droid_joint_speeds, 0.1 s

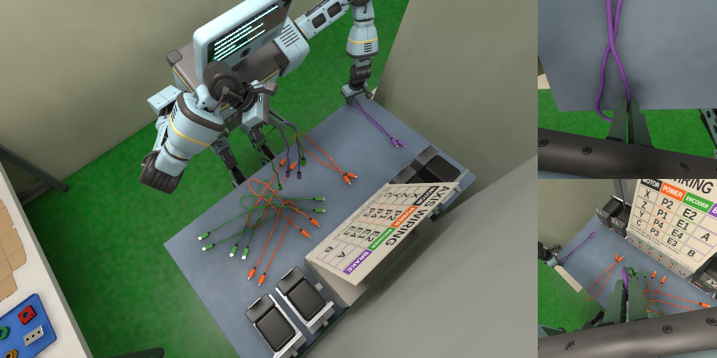R joints 139 31 -57 97 105 -96 27, 434 -80 546, 40 47 -79, 77 -64 0, 6. L joints -3 126 -30 124 96 -29 13, 267 497 21, -8 2 -100, -26 -97 0, 5. Torso joints 441. Base. Camera 807 -381 1198, -37 23 -90, 64 76 -7

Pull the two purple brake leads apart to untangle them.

[0.00, 0.00, 0.00, 0.00, 0.00, 0.00, 0.00, 1.00, 0.00, 0.00, 0.00, 0.00, 0.00, 0.00, 0.00, 1.00, 0.000, 0.000, 0.000, 0.00]
